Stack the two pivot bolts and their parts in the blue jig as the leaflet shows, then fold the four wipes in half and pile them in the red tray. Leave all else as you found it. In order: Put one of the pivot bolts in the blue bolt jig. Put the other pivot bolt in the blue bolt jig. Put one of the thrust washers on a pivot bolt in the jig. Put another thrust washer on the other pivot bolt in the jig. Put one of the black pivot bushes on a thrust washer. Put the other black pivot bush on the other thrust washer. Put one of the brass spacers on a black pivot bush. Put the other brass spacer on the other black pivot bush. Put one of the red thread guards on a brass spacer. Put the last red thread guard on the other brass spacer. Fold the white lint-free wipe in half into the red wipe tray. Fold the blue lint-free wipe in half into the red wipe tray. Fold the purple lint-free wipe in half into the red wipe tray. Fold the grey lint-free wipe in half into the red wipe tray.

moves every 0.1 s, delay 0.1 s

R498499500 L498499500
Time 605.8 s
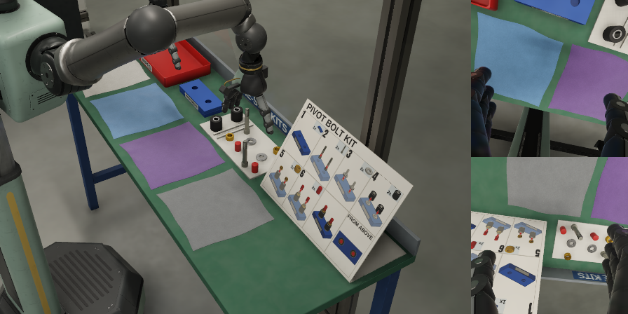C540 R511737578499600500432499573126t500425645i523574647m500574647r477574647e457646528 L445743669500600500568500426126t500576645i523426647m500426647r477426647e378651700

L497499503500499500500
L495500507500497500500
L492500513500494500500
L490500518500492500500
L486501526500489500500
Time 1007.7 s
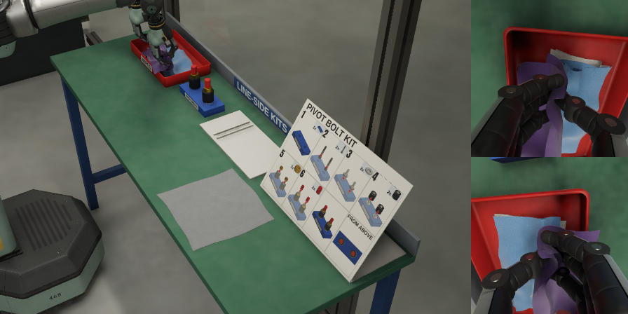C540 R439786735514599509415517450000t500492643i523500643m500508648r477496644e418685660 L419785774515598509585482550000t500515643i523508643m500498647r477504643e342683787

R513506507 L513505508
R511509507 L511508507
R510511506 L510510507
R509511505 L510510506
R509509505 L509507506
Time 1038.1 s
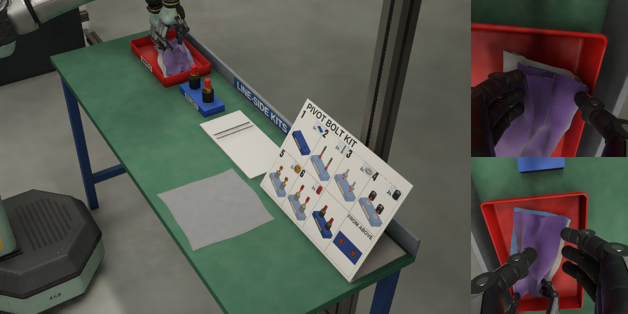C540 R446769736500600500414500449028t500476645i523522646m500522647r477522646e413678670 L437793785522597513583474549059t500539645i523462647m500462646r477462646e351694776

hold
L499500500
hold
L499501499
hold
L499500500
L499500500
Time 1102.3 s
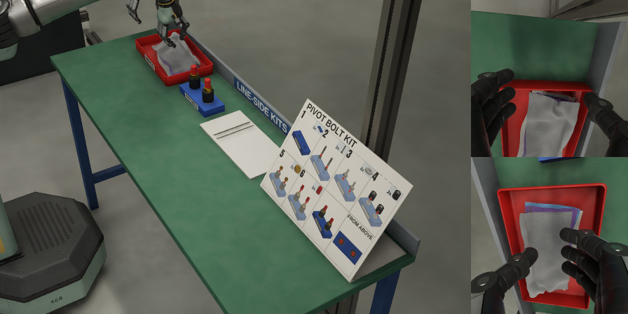C540 R448769741515599509415517451027t500477645i523521646m500521646r477521646e415677665 L415773803515598509585482549081t500551645i523451647m500451647r477451647e333679795

L492507514
L493505511
L495504507
L496502505
hold
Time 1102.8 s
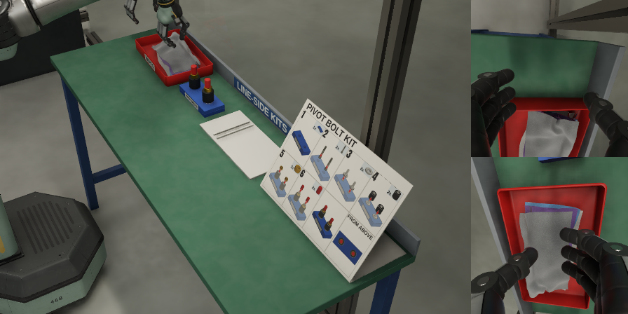C540 R448769741515599509415517451027t500477645i523521646m500521646r477521646e415677665 L412777811515598509585482549082t500551645i523451647m500451647r477451647e330681798

hold
hold
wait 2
L500499498
hold
hold
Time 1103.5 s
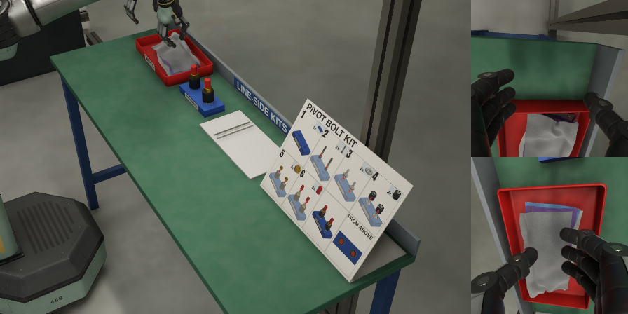C540 R448769741515599509415517451027t500477645i523521646m500521646r477521646e415677665 L411777811515598509585482549082t500551645i523451647m500451647r477451647e330682798

hold
R500501499t500503500i500497500m500497500r500497500 L503498496t500496500i500503500m500503500r500502500
R502503499t500505500i500496500m500494500r500494500 L507497492t500492500i500507500m500506500r500506500
R503504500i500496500m500496500r500496500 L509497490t500489500i500510500m500509500r500509500
R503504500t500505500i500496500m500496500r500496500 L510498489t500490500i500511500m500511500r500511500
R503505500t500505500i500496500m500496500r500496500 L511498489i500511500m500512500r500511500
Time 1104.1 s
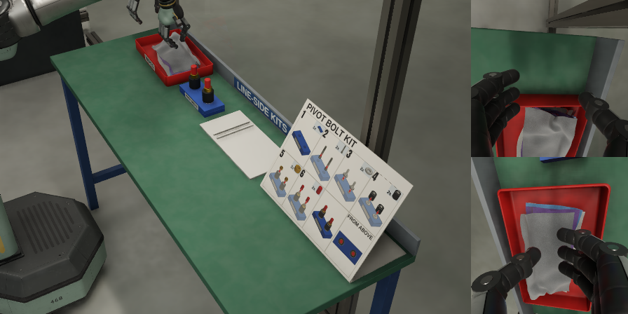C540 R449770741515599509415517451018t500481645i523517646m500517646r477517646e415678666 L415777808515598509585482549067t500543645i523459647m500458647r477458647e332682796

R503506500t500505500i500496500m500496500r500496500 L511498489t500493500i500512500m500512500r500511500
R503507500t500502499i500499500m500499500r500499500 L512499488t500492500i500512500m500512500r500511500
R504507501t500506498i500497499m500497499r500497499 L513500486t500490500i500512500m500511500r500512500
R505508501t500499500i500501500m500501500r500501500 L514500486t500488500i500512500m500511500r500512500
R505510502t500504499i500498500m500498500r500498500 L516501484t500488500i500511500m500511500r500512500
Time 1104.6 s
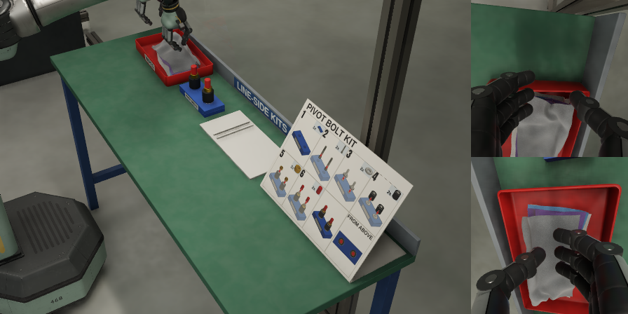C540 R451774742515599509415517451008t500487644i523513646m500513646r477513646e415681668 L422777802515598509585482549038t500532645i523476647m500476647r477475647e339683791

R505511501t500507497i500496499m500496499r500496499 L517502483t500487500i500506500m500506500
R505511501t500511496i500494498m500494498r500494498 L517502483t500488499i500506499m500506499r500507499
R506510501t500497502i500500501m500500501r500500501 L515502486t500494499m500505499r500505499
R505511502 L514503488t500497500i500501500m500501500r500501500
R504511501m500502501 L512503490t500496498i500502499m500502499r500503499
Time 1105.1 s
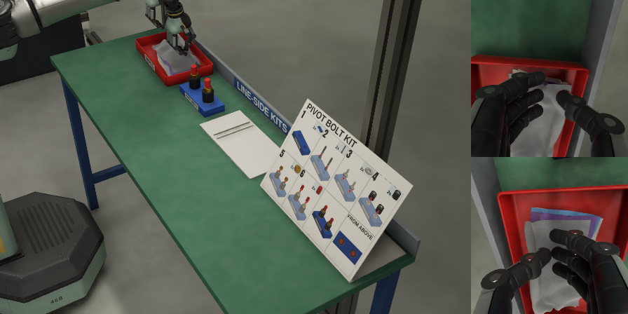C540 R455780744514599509415517451001t500492643i523510646m500511646r477510646e414685672 L431778795515598509585483549013t500517645i523486646m500486646r477487647e348686781

R504511501 L512504491t500499500i500501500m500501500r500501500
R503512501 L511505492t500499500i500500501
R503512501 L511505492t500494498i500502499m500503499r500503499
R503510500 L509505493t500489496i500506498m500506498r500506498
R503509500 L506506495t500499500i500501500m500501500r500500501
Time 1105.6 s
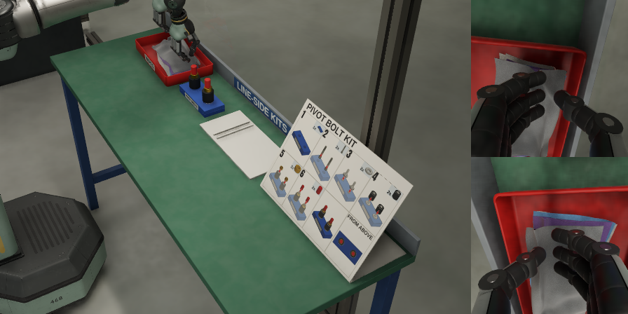C540 R457787745514599509415517451007t500487645i523511647m500512646r477511647e412691676 L439781790515598509585483549007t500513644i523488646m500488646r477489646e355691771

R503508501 L504506497t500499500i500501500m500501500r500501500
R502507501 L502506498t500505502i500498501m500498501r500497501
R501506501 L501506499t500503502m500498501e506512486
R502505501 L501506498
R502504500 L499506498
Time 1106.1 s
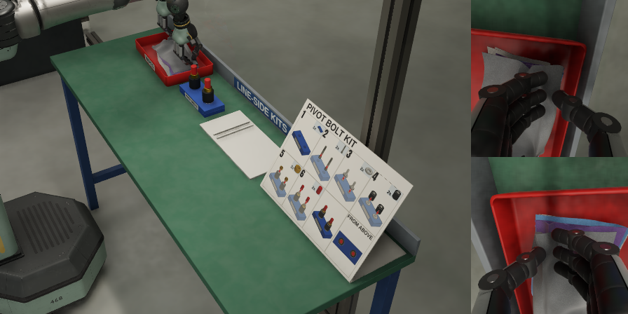C540 R460792746514599509415517451007t500487645i523511647m500512646r477511647e409696679 L442785790515598509585483549006t500513644i523489646m500489646r477489646e359697762

R501504500 L499506498
R501504500 L498506500
R502503500 L497506499
R501502500 L497506499
R501501500 L497505499
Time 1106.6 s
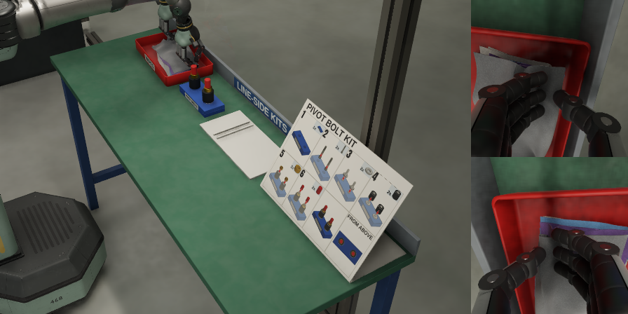C540 R462794747514599509415517451007t500487645i523511647m500512646r477511647e406700683 L443789789515598509585483549007t500513645i523489646m500488646r477488647e361702758

R501501500 L497505499
R501500500 L496505499
R501500499 L496505498
R500500499 L496504499
L496502498
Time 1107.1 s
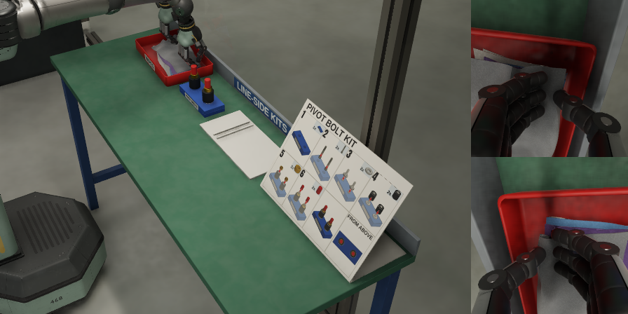C540 R464795748514599509415517451007t500487645i523511647m500512646r477512647e402703687 L443793790515598509585483549007t500513645i523489646m500488646r477488647e361705756

hold
hold
hold
hold
R497498496
R496498495
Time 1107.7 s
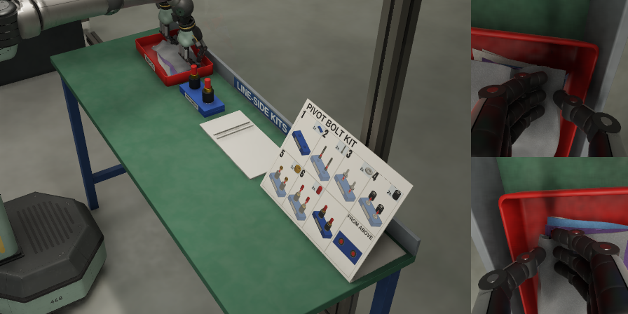C540 R464795749514599509415517451007t500487645i523511647m500512646r477512647e401705688 L443793790515598509585482549007t500513645i523489646m500488646r477488647e361705756

hold
hold
hold
hold
L497499499
R497500497 L497500499
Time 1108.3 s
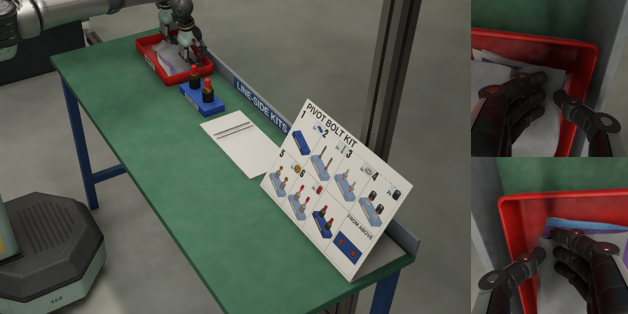C540 R463795748515599509415517451007t500487645i523511647m500512646r477512647e403703687 L443793790515598509585482549007t500513645i523489646m500488646r477488647e361705756

hold
R497500498 L496500499
R498500498
R498501497 L496500499
hold
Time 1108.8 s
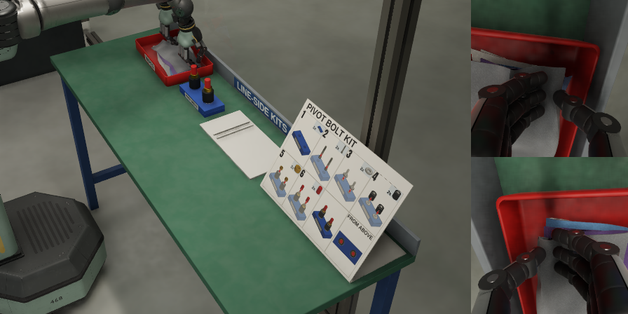C540 R464796748514599509415517451007t500487645i523511647m500512646r477512647e402704688 L443794790515598509585483549007t500513645i523489646m500488646r477488647e361706755

R497500498 L496500499
R497500498
hold
Rm500501501
hold
R497499497t500499500i500501500m500502501r500501500 Lt500502500i500498500m500498500r500499500
R497497497t500495500i500505500m500506501r500505500 L496496498t500505500i500495500m500495500r500495500
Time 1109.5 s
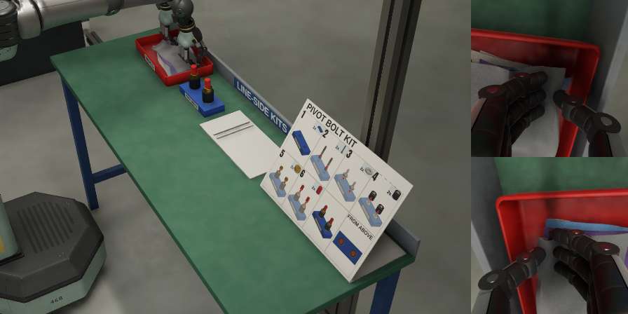C540 R464796748514599509415517451008t500486645i523511647m500512647r477512647e401705688 L443794790515598509585482549007t500513645i523489646m500488646r477488647e361707755

R497494497t500490500i500508500m500511500r500508500 L496493498t500508500i500492500m500492500r500492500
R497491497t500488500i500511500m500515500r500510500 L495491498t500511500i500489500m500490500r500489500
R497489497t500489500i500511500r500511500 L493490498t500512500i500488500m500489500r500488500
R496488496t500489500i500512500m500509500r500512500 L492488498t500512500i500488500m500488500r500488500
R495486496t500489500i500512500m500509500r500512500 L492487498t500512500i500488500m500488500r500488500
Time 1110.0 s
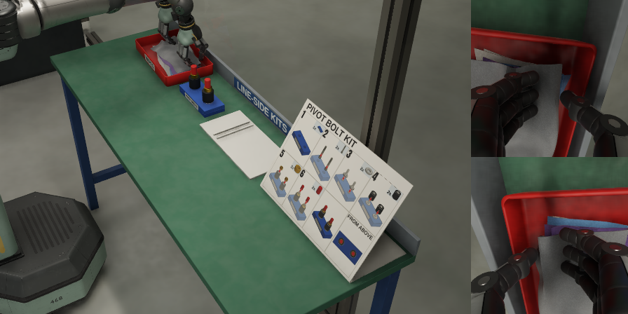C540 R464793748515599509415517451032t500476645i523522647m500525647r477522647e403702687 L443792790515598509585482549028t500524645i523477646m500478646r477477647e360703758

R494484495t500491500r500509500 L491487496
R493484494 L490485496
R491480494 L489481495
R489477493 L487478494
R488476493 L486476493
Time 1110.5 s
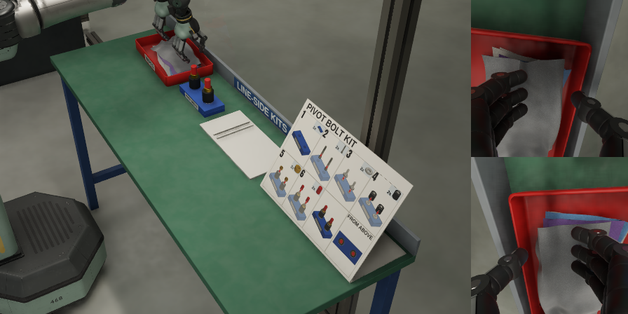C540 R461785747515598509415517451051t500465645i523534647m500534647r477534647e409693680 L440784788515598509585482549051t500535645i523466646m500466646r477466647e357693768

R487477493 L485477492
R486478492 L485478492
R485481491 L484481491
R484484491 L483484490
R484486491 L483487491
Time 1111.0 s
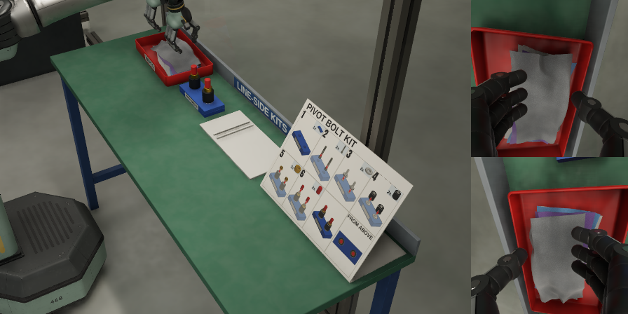C540 R455774744515598509415518451052t500464645i523534647m500534647r477534647e414683670 L434773785516598509585482549052t500535645i523466646m500466646r477466647e349682778

R485490491 L485491491
R486493492 L486493492
R487496492 L487495493
R488497493 L488497493
R492498496 L492498495
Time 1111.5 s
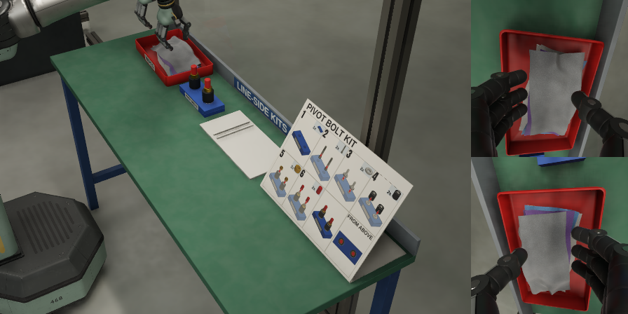C540 R448769739515598509415517451052t500464645i523534647m500534647r477534647e417678663 L426768780516598509585482549052t500535645i523466646m500466646r477466647e343678785

hold
R499499499
hold
hold
hold
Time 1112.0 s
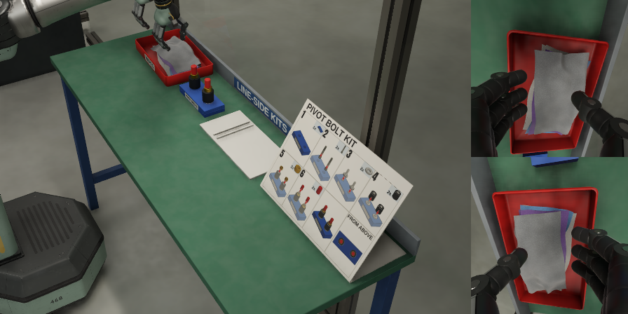C540 R445769738515599509415517451052t500464645i523534647m500534647r477534647e417678662 L424767779515598509585482549052t500535645i523466646m500466646r477466647e342678786

R499499500 L498499499
R500500501 L498500500
hold
hold
hold
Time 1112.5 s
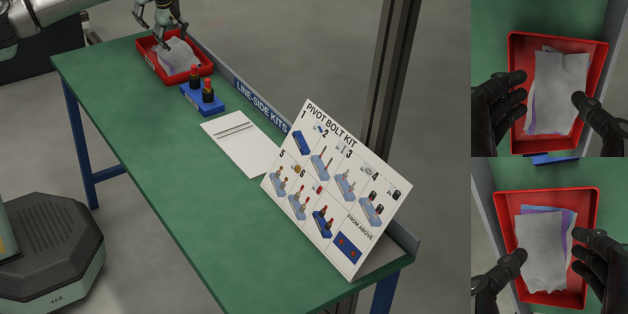C540 R446769739515599509415517451052t500464645i523534647m500534647r477534647e417678662 L423768779515598509585482549052t500535645i523466646m500466646r477466647e342678786

hold
R497498498t500497500i500503500m500503500r500503500 L497498498t500504500i500497500m500496500r500496500
R495498497t500493500i500507500m500507500r500507500 L494498497t500508500i500493500m500493500r500493500
R492497495t500490500i500510500m500510500r500510500 L491497495500500501500t500511500i500490500m500490500r500490500
R489496493499500501500t500488500i500511500m500511500r500511500 L488496494t500512500i500489500m500489500r500489500
R485495491t500488500i500512500m500512500r500511500e500493496 L484495491499500501500t500512500i500488500m500488500r500489500e495492503
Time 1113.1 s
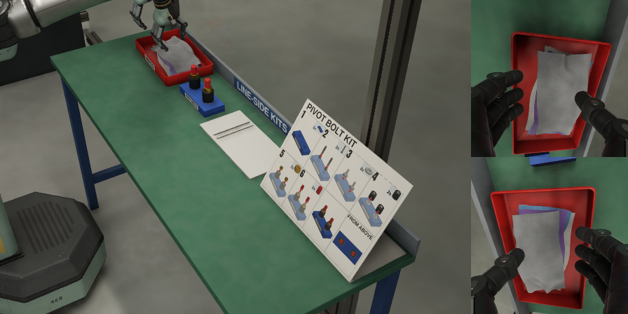C540 R444768738515599509415517451063t500459645i523540647m500540647r477540647e418678661 L421767778515598509585483549064t500542645i523460646m500460646r477459647e341677787

R481495490499500501500t500488500i500512500m500512500r500511500e499488494 L481496490499500501500t500512500i500488500m500488500r500489500e493491504
R480494488499500502500t500488500i500512500m500512500r500512500e500490493 L480495489499500502500t500512500i500488500m500488500r500489500
R480494489t500488499i500511499m500511499r500512499e501493492 L480495490t500513500i500489500m500489500r500488500
R481495489t500487499i500511499m500511499r500512499e502497492 L481495490499500501500t500512500i500489500m500489500r500488500e493492504
R481495489499500502500t500488500i500511500m500511500r500511500e502497493 L480495489499500502500t500513500i500489500m500489500r500489500e493488502
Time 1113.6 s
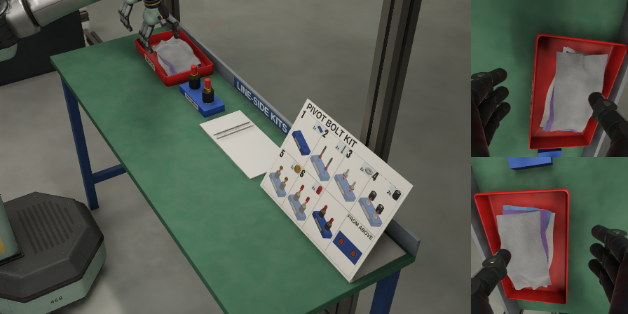C540 R435766732512599507414514451098t500442645i523558647m500558647r477558647e418672656 L412765773513599508586485549099t500559645i523442647m500442647r477442647e336673791

R481494489t500490501i500509501m500511500r500511500e499492495 L480494490t500512500i500492501m500491500r500491500e493490502
R481494489t500492501i500509500m500509500r500508500e498488494 L480494489499500501500t500509499i500493500m500492500r500492500
R480495488499500501500r500505500e498490495 L479495489499500502500i500495500m500495500
R480495489499500502500t500495499 L480494490499500502500
R481495489499500502500t500497499 L481495490t500502500
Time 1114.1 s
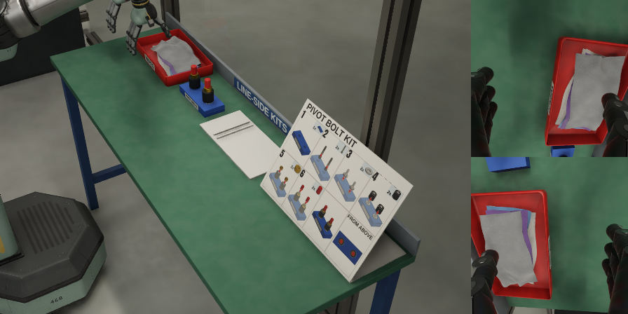C540 R425763726510599506414512451126t500427646i523574647m500574647r477574646e418667652 L402762768510599507586488550126t500574645i523427647m500427647r477426647e331668793

R481495489499500502500 L481495490499500502500
R481494489 L480495489e494492501
R481494489499500501500 L481495489499500501500e493486499
R480494489499500502500e497490496 L480494489499500501500e493488500
R481495489e495486497 L480495489499500502500
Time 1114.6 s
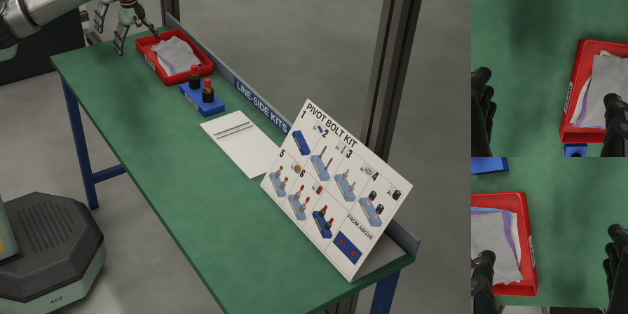C540 R415761721508600505414509450126t500424645i523574647m500574647r477574647e418665648 L391760762508600505586490550126t500576645i523426647m500426647r477426647e326664795

R481495489499500501500e497490496 L480495490499500502500
R482495489499500502500e499495496 L482495490
R484495491 L484496491499500501500
R487496493 L487497493
R491497494499500501500 L491497495500500501500
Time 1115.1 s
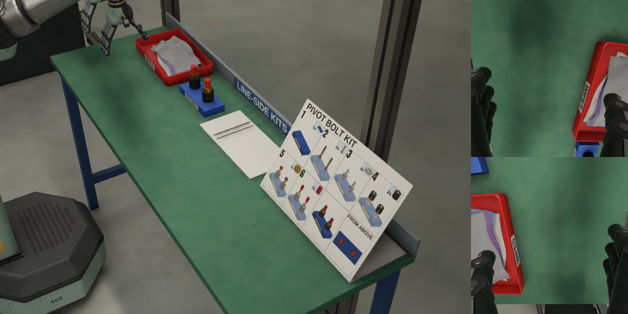C540 R405758715505600504413506450126t500424645i523574647m500574647r477574647e417660645 L382758757506600503586493550126t500576645i523426647m500426647r477426647e322661796

R494498496 L494498497500500501500
R497499498 L496499498
hold
L499499499
hold
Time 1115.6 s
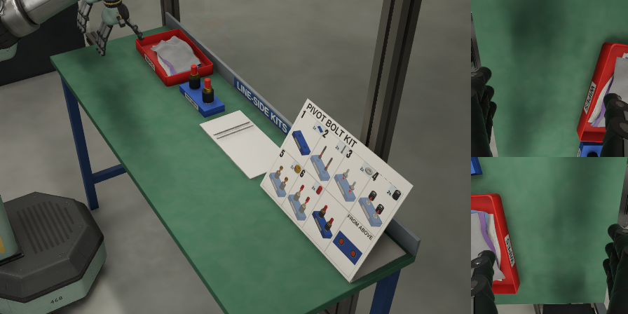C540 R403758714504600503413505450126t500424645i523574647m500574647r477574647e417660644 L379757756505600503586494550126t500576645i523426647m500426647r477426647e321661797

hold
hold
hold
hold
hold
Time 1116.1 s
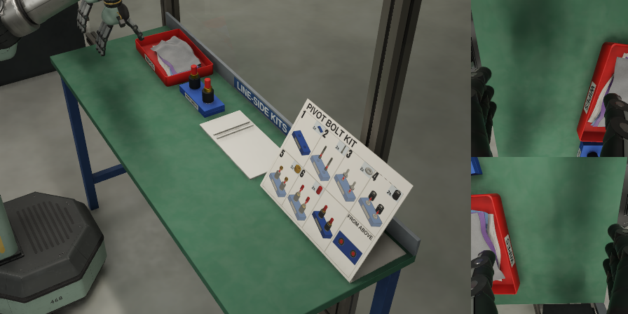C540 R403758714504600503413505450126t500424645i523574647m500574647r477574647e417660644 L379757756505600503586494550126t500576645i523426647m500426647r477426647e321661797

hold
hold
hold
hold
hold
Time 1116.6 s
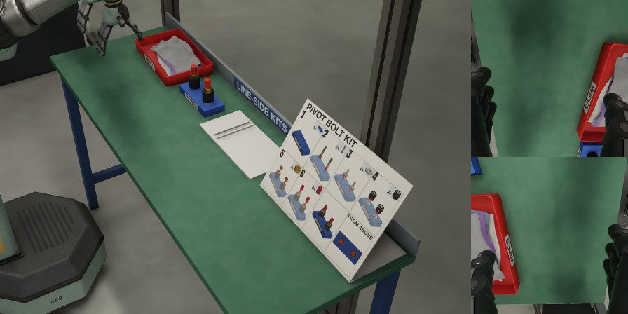C540 R403758714504600503413505450126t500424645i523574647m500574647r477574647e417660644 L379757756505600503586494550126t500576645i523426647m500426647r477426647e321661797

done
